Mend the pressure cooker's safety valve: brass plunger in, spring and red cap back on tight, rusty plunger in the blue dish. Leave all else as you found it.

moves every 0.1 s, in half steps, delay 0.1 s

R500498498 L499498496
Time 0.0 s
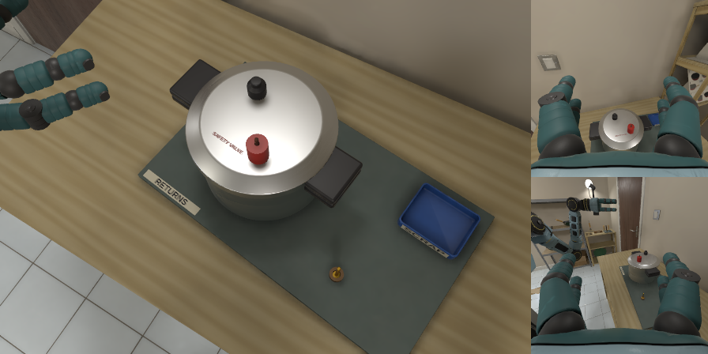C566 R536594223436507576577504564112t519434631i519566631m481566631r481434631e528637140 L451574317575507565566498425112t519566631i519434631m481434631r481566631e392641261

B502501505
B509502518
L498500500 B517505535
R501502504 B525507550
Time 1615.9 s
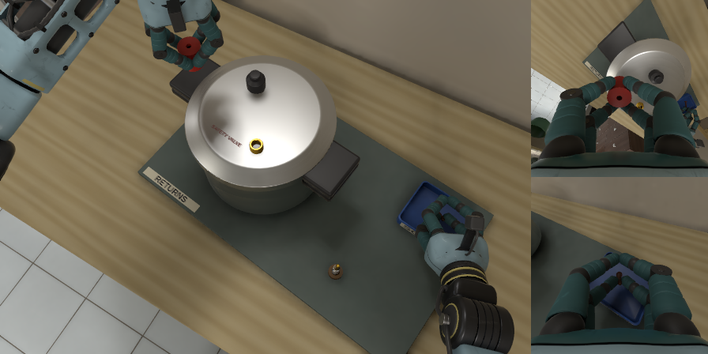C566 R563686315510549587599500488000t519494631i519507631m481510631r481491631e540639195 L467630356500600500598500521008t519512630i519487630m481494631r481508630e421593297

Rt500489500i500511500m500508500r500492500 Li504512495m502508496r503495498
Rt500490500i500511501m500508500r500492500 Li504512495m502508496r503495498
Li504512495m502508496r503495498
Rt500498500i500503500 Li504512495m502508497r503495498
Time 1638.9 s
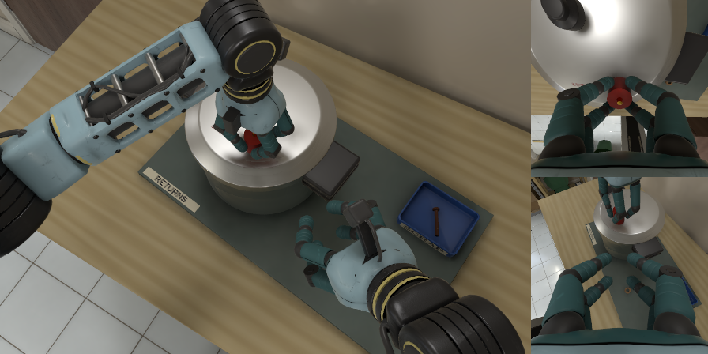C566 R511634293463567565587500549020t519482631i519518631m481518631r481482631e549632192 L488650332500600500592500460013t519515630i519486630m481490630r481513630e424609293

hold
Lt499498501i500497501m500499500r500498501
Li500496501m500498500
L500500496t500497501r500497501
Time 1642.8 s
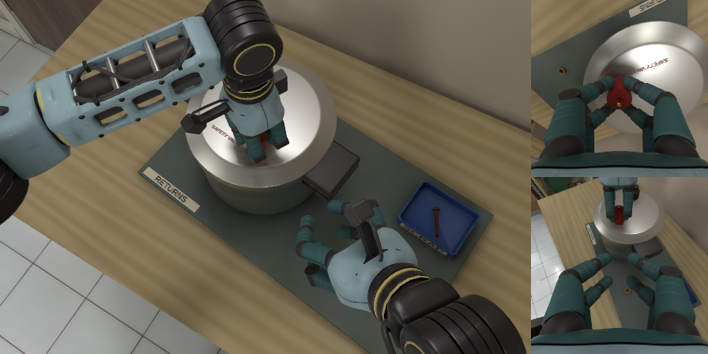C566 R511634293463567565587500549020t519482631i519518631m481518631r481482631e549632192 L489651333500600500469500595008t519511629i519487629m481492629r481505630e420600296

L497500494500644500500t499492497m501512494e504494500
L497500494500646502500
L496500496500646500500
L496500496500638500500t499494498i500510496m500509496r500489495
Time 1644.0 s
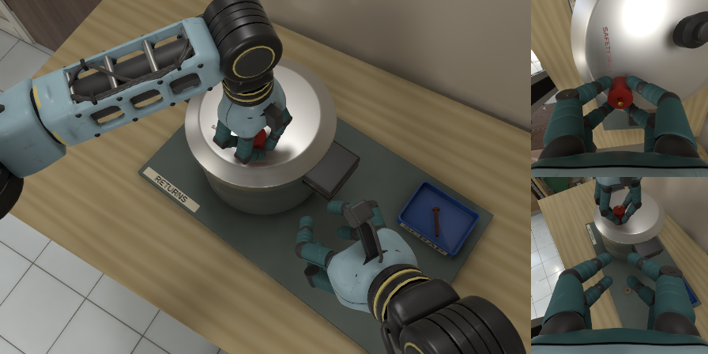C566 R511634293463567565587500549020t519482631i519518631m481518631r481482631e549632192 L489651332500600500555500583017t519516630i519483630m481489630r481509630e420599296

L496498500500356500500
L496498498500356500500r500501500
L496498498500356500500r500501500
L496498498500356500500e506504497
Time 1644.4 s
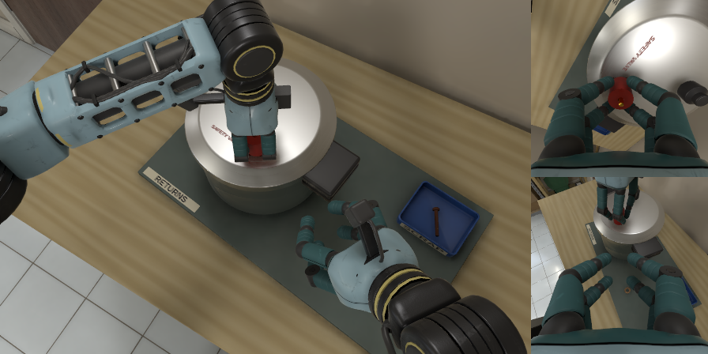C566 R511634293463567565587500549020t519482631i519518631m481518631r481482631e549632192 L489651332500600500478500597015t519516630i519486630m481489630r481510630e420600296

L496500498500354500500t499499500
L494500495500354500500t499499499
L496498496500354500500t500499500
L496498496500356500500
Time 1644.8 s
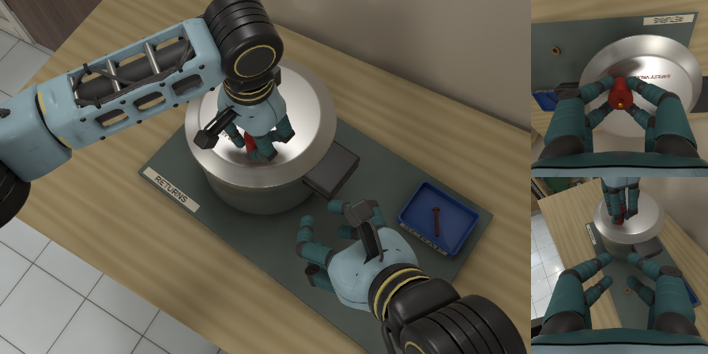C566 R511634293463567565587500549020t519482631i519518631m481518631r481482631e549632192 L489651333500600500414500550014t519516629i519486630m481488630r481510630e421602296

L497498494498356500500e506504497
L497498494500356500500
L499498494500354498500i500500499r500499500
L499498494500354498500t500499500m500500499
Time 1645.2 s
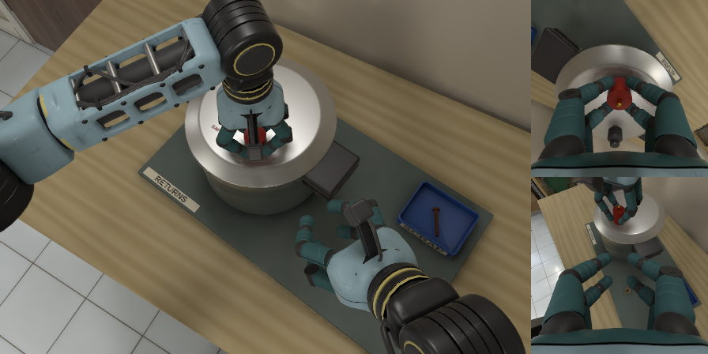C566 R511634293463567565587500549020t519482631i519518631m481518631r481482631e549632192 L488651333500600500404500471014t519515630i519485630m481488630r481510630e421603295

L499498494500356498500
L501498494500356500500i500501499
L501498494500356500500
L501498494500354500500e509506495
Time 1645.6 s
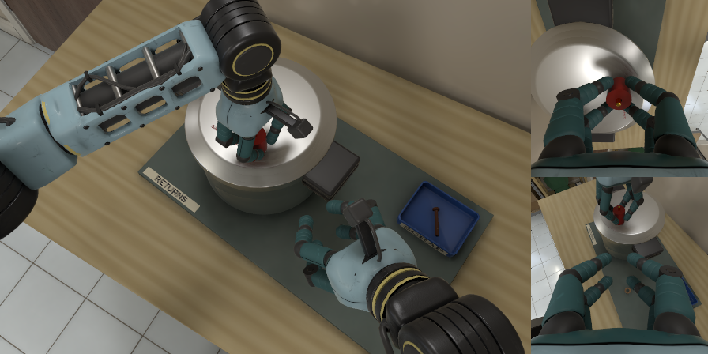C566 R511634293463567565587500549020t519482631i519518631m481518631r481482631e549632192 L488651332500600500455500411013t519514630i519485629m481487629r481509630e422605295

L501498494500356500500i500502500m500501500
L500498496500356500500m500502500r500501500
L500498496500356498500
L500498496502354498500
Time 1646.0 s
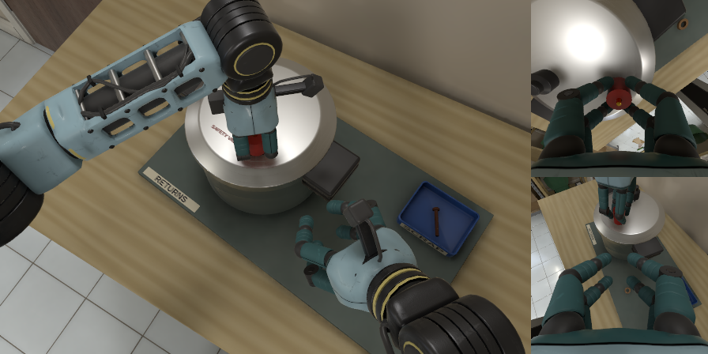C566 R511634293463567565587500549020t519482631i519518631m481518631r481482631e549632192 L488651332500600499534500406013t519514630i519485630m481488630r481509630e423607294

L500498496502354500500i500502499
L500498496500354500500e511508493
L500498496500356500500i500502499
L500498496500364500500
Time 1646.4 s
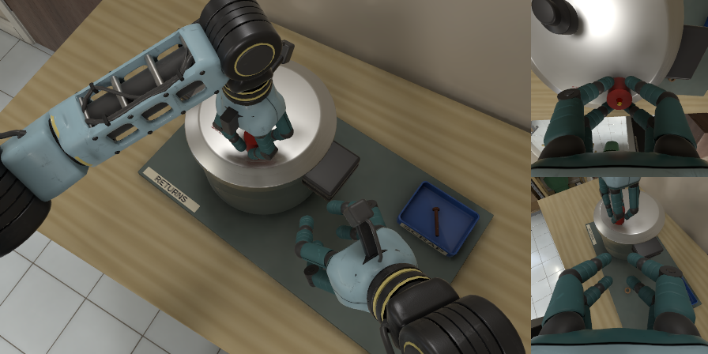C566 R511634293463567565587500549020t519482631i519518631m481518631r481482631e549632192 L488651332500600500592500461013t519515630i519485629m481488630r481510630e424609293

L500498498500400500500t500499499
hold
hold
Lt499503501i500497501m500497501r500498501
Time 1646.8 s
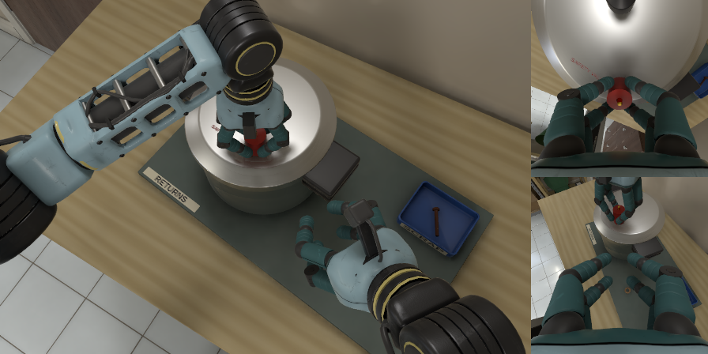C566 R511634293463567565587500549020t519482631i519518631m481518631r481482631e549632192 L488651332500600500600500503013t519514629i519485629m481488630r481510630e424610292

hold
Lr500497501
Lt500502501i500498501m500498501r500496500
Li500499500m500500501r500499499
L496500498t500496499i500507498m500507498r500493497
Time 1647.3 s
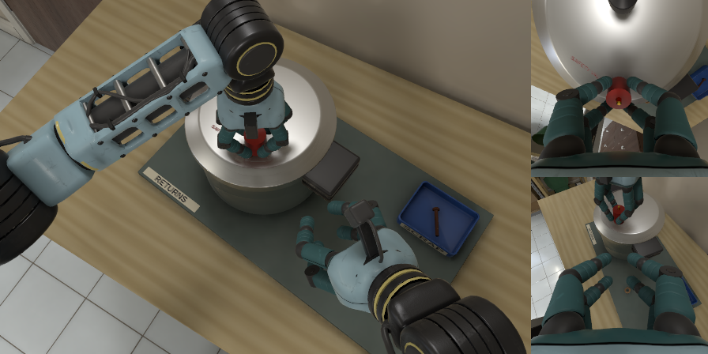C566 R511634293463567565587500549020t519482631i519518631m481518631r481482631e549632192 L489651332500600500600500504019t518518631i519482631m481485631r481507631e425610292

Lt500491497i500514495m500514494r500487493
Lt500489496i500517494m500517493r500483492
Lt500493498i500512496m500509496r500488494
Lt500495499i500509497m500506498r500490496
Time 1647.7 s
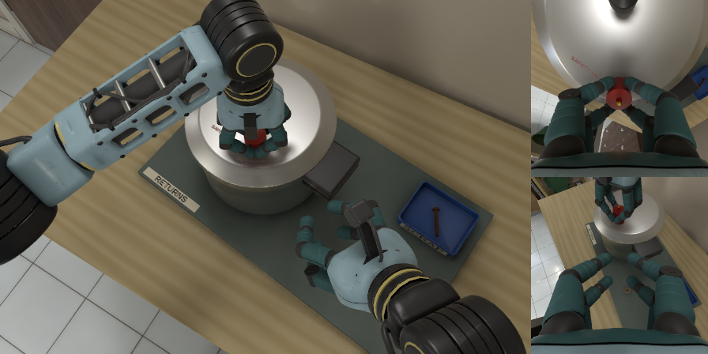C566 R511634293463567565587500549020t519482631i519518631m481518631r481482631e549632192 L489651332500600500600500504011t519513630i519486630m481492629r481505630e424610292

hold
hold
Li500510496m500507497r500490495
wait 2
L496498498500544500500
L496498498500590500500
L496500498500626500500
